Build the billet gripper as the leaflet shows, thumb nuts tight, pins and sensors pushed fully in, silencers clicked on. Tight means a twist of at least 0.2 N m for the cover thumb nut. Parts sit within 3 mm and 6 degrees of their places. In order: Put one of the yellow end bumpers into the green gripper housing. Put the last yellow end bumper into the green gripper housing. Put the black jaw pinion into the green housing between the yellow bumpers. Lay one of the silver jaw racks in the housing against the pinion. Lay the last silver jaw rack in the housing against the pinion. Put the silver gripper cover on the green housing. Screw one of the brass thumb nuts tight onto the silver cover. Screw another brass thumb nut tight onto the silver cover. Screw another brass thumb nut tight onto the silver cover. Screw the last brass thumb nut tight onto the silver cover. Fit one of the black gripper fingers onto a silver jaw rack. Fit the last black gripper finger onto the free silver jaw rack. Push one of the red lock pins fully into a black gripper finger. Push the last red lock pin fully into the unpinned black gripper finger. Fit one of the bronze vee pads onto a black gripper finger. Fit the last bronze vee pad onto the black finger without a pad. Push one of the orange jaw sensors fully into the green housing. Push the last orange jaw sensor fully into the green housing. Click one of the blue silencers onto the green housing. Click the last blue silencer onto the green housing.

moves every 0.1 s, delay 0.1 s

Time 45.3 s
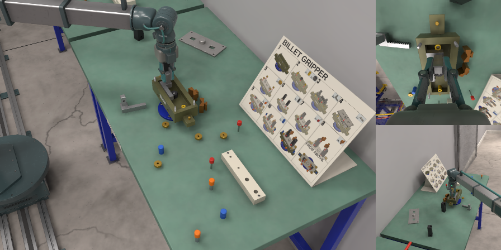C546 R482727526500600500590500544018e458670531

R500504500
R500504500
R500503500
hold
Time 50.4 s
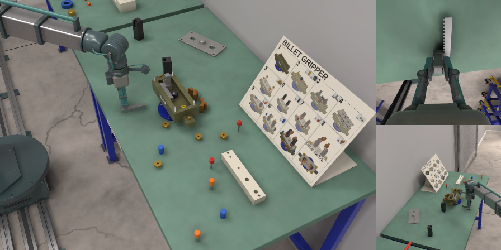C546 R441745516500600500530500404021e418686523

hold
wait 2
R500494500
R500487500
R500475500
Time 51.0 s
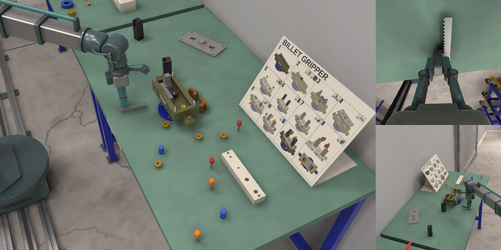C546 R441745516499600500530501404018e418686523

R499464500
R500452500
R500445500
R501443499
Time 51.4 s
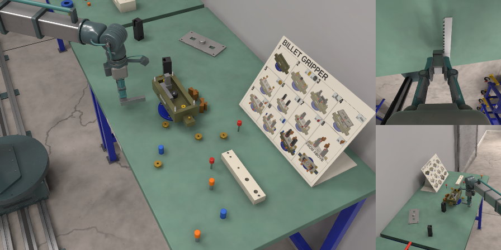C546 R441733516499600500530501404018e418676523

R503446499500497499500
R511454497500490499500
R520464495500481500500
R534477491499469500500
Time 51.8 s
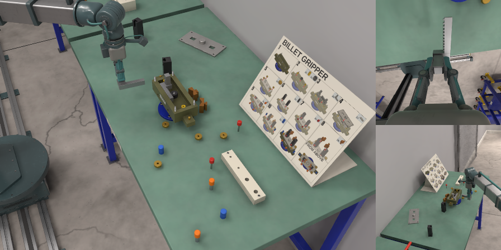C546 R443714515500600500534500406018e419659523

R545488488499458500500
R553496486500451500500
R557499485500447500500
R558501485500445500500
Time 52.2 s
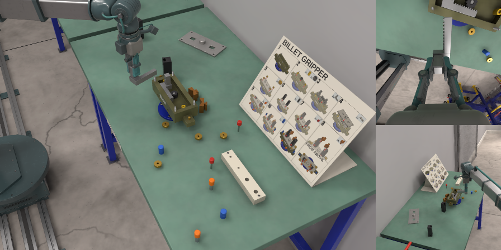C546 R457708511499600500573500431018e434654519

R558501485500445499500
R557502485500446499500
R555503486500448499500
R547509488500456500500
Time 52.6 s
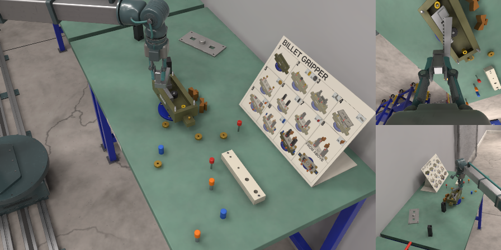C546 R478709506499600500600501493018e455655513

R537517491500465500500
R523524494500477500500
R512526496500487499500
R504522498
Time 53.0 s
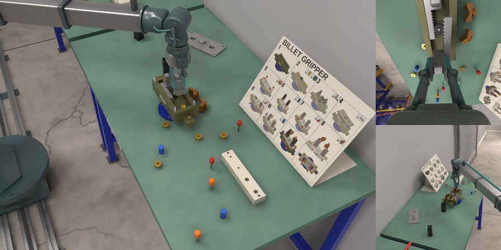C546 R493715502499600499592501539018e469660510

R501516500
R500508500
hold
hold
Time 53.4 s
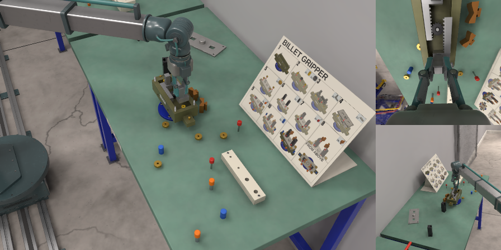C546 R494722501500600499590501543018e470666509

hold
R500500500
R500502500
R500503499
R500504499
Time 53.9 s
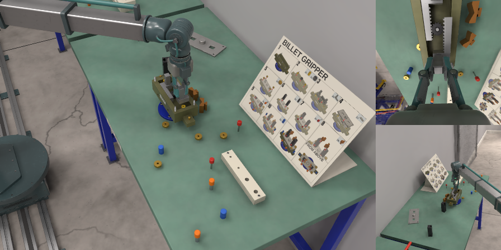C546 R494723501500600499590501543018e470667509

R499504500
R499505500
R499504500
R500504500
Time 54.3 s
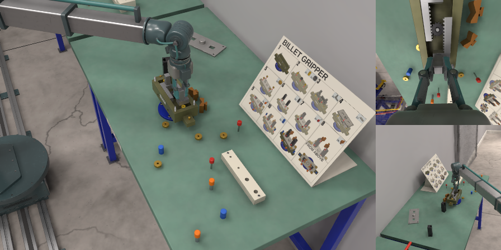C546 R494725501500600499590500543018e470668509

R500504500
R500505500
R500504500
R500504500
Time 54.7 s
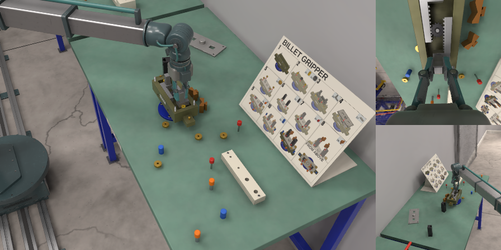C546 R494727501500600499590501543018e470670509

R500504500
R500504500
R500503500
hold
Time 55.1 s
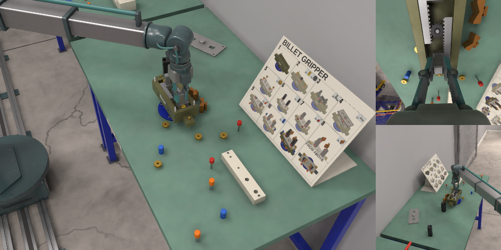C546 R494729501500600499590501543018e470672509

hold
R500501500500500500510
R500500500500500500507
R500499500
hold
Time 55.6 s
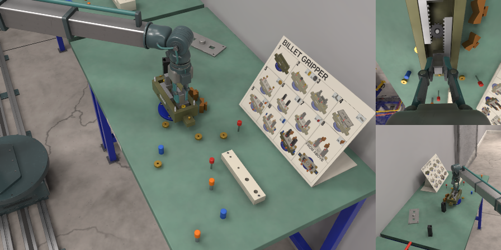C546 R494729501500600499590501543022e470672509

hold
hold
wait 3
R499495500
R499488500
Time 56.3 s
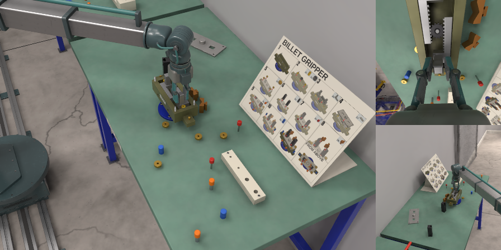C546 R494728501500600499590500543025e470672509

R500476501
R501468503
R503467513
R505472524500502500503
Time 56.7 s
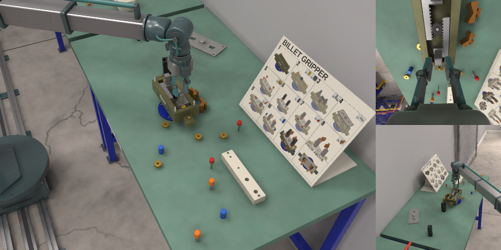C546 R494720502500600499590500543025e470666509

R507486541500503500500
R510500554500504500504
R512511564500505500500
R513515568500506500500
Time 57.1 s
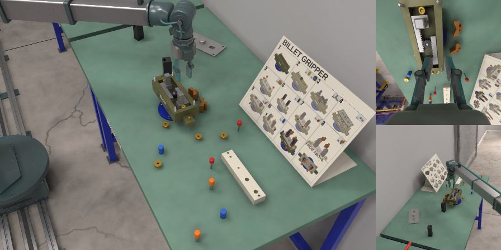C546 R496715514500600499591500540029e472660520

R513517570501506500500
R513518571501506500504
R513519571501506500500
R513518571500506500500
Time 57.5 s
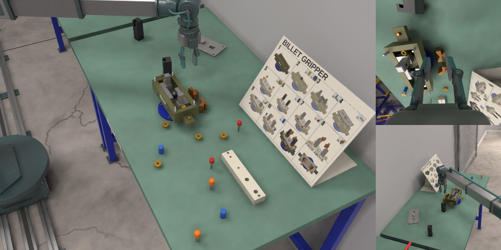C546 R502721539500600500594500534033e477665543

R513518570500505500500
R513518571500505500503
R513518571501506500500
R513518571501506500500
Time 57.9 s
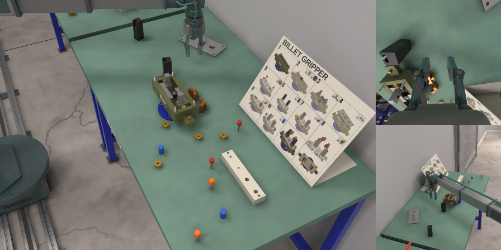C546 R507728568499600499597501526036e482671566

R513517570501506500500
R514518571500506499504
R514518570500507499500
R513518568500506500500
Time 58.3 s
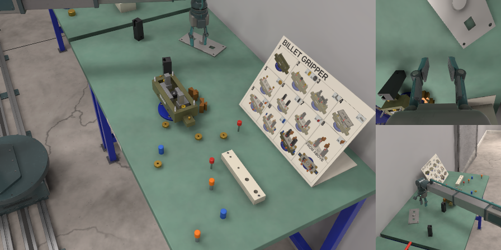C546 R513735594500600500598500518040e487677588

R511518559501506500500
R509517549501504500500
R505515533500503500500
R503511519500502500500
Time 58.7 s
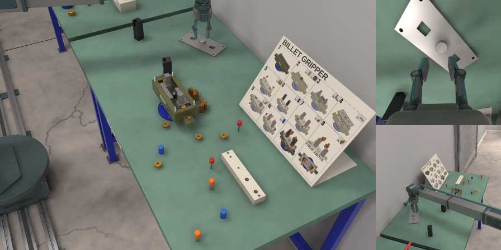C546 R517741614500600500599500512040e492683608

R501506509
hold
hold
hold
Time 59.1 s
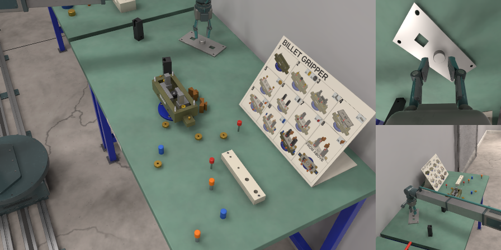C546 R517743618500600500599500510040e493685613

R501507499
R501513499
R502519499
R502518500
R501513500
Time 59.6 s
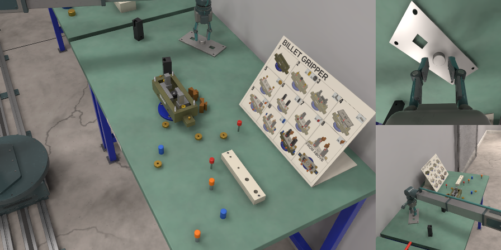C546 R518747617500600500599500510040e493689613

hold
hold
R500500500500500500478
hold
hold
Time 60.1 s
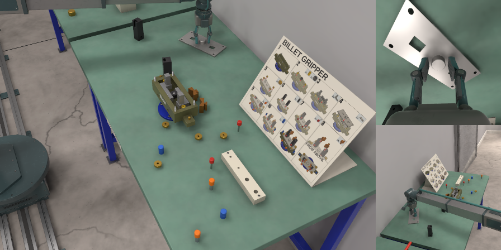C546 R518750617500600500599500510040e493692613

hold
hold
hold
hold
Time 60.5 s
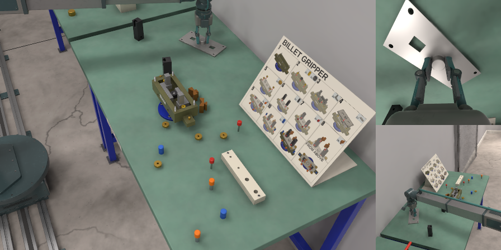C546 R518750617500600500599500510028e494692613

hold
R499495498
R498489494500501500500
R495480483500502500500
R492474471500503500500
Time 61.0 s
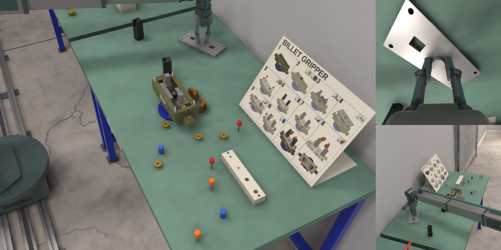C546 R518749617500600500599500510028e493691612

R488470455500505500500
R484470443500506500500
R482469434500507500500
R480471432500508500500
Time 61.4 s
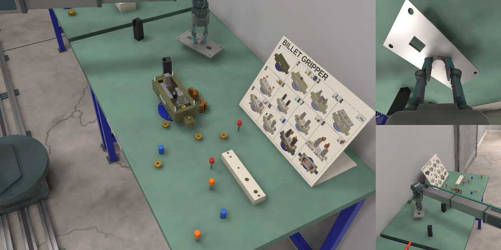C546 R513738600500600500600500504028e489682599

R481471431500508500500
R481471431500508500500
R481471430500508500500
R481472431500509500500
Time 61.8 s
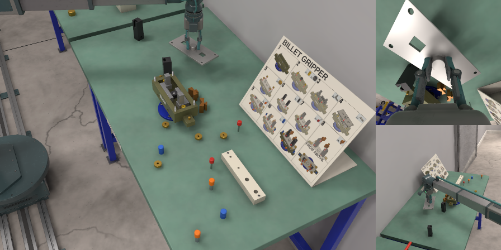C546 R506728575500600501600500493028e482673577

R480472431499509500500
R480472431499509500500
R481472431499508500500
R481471431500508500500
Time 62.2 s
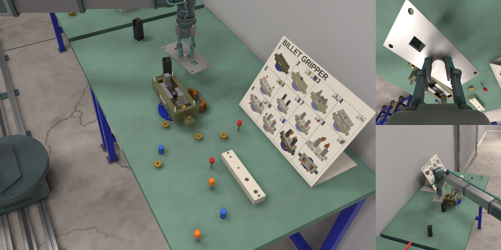C546 R498719549500600500598500482028e474664554

R481473431500509500500
R481475433500509500500
R484484442500508501500
R487496453500506501500
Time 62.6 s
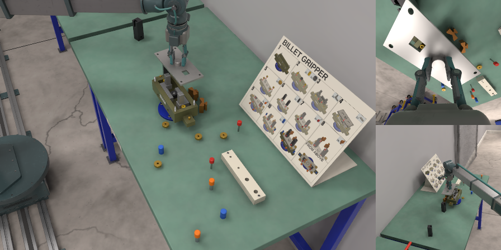C546 R491709525500600500596500472028e467656532

R492510469499504500500
R495520483499502500500
R497521493
R499517498
